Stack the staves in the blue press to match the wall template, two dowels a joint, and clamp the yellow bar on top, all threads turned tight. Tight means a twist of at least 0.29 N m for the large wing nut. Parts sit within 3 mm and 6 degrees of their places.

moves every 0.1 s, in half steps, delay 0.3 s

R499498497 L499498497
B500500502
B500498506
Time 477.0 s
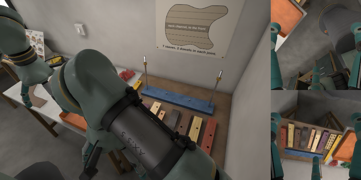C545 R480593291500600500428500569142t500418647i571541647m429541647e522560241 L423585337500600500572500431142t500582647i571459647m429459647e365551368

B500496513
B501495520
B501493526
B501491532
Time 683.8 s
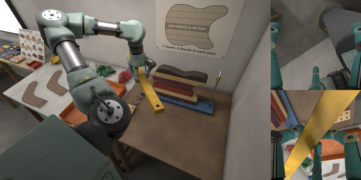C545 R496619395499600500406500467036t500464647i515515643m484515643e433540375 L358563271500600500560500580142t500582647i571459647m429459647e334529210

R606476549501456498500i497487496m503487496e611476522
R609480551501458498500
R608480553501458498500
R608482550501458498500
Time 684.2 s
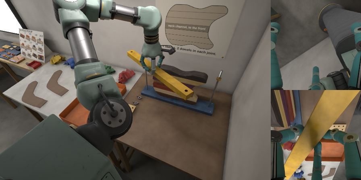C545 R513611399499600500419499442036t500464647i516515643m484514643e452529378 L358563271500600500560500580142t500582647i571459647m429459647e334529210

R603482550503458499500
R586490539503466499500i498486496m502487497
R559508527503476499500
R529516513501488498500
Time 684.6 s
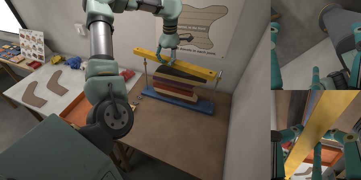C545 R534609409500600499438499422036t500464647i516514643m484514643e474528381 L358563271500600500560500580142t500582647i571459647m429459647e333529210

R510510504
Ri492491495m507491495
hold
hold
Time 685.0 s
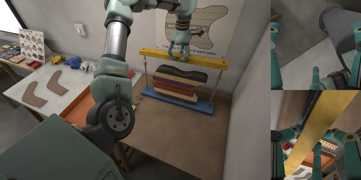C545 R547610416500600500453500412036t500464647i516514643m484514643e488531383 L358563271499600500560500580142t500582647i571459647m429459647e333529210

hold
hold
R505506496502500501500i494489496m506490496
R505514496502500504500
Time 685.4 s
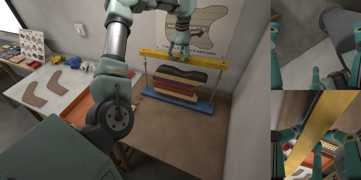C545 R547611416500600500453500412036t500464647i515515643m485514643e488531383 L358563271500600500560500580142t500582647i571459647m429459647e333529209

R504518493
R501512494
R500510496
R499508497
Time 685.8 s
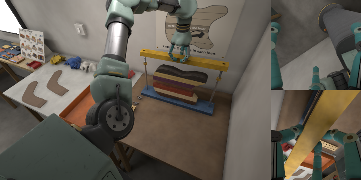C545 R547613416499600500453500412035t500464647i515515643m485514643e489532383 L358563271499600500560500580142t500582647i571459647m429459647e333529210

hold
hold
hold
R500508496
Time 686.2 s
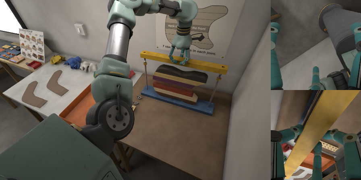C545 R547616416499600501453500412035t500464647i515515643m485514643e490533384 L358563271499600500560500580142t500582647i571459647m429459647e333529210

R500522496i495488496m505489496
R500532496
R500534496
R500534496
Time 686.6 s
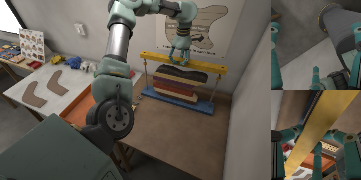C545 R547617416499600501453500412035t500464647i515515643m485514643e490534384 L358563271500600500560500580142t500582647i571459647m429459647e333529210

R500532496t500515496i496491497m505493497
R499518497t500505499i499497499m501497499
Rt500499500i501500500m499500500
Rt500498500i502501500m498501500
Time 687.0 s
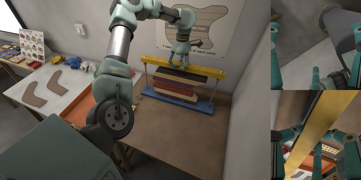C545 R548624416499600500453500412035t500464647i515514643m485514643e491537385 L358563271499600500560500580142t500582647i571459647m429459647e333529210

R501502498t500497500i503501500m497501500
hold
hold
Rt500501500
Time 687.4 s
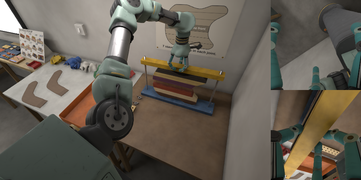C545 R547626416499600501453500412039t500462647i516516643m484516643e491539386 L358563271500600500560500580142t500582647i571459647m429459647e333529210

R500490496t500499500i507502501m493502501
R500466496t500494500i517506503m483506503
R493444496503500499500t500505499i504496503m496497503
R459442498t500513499i498494502m502494502
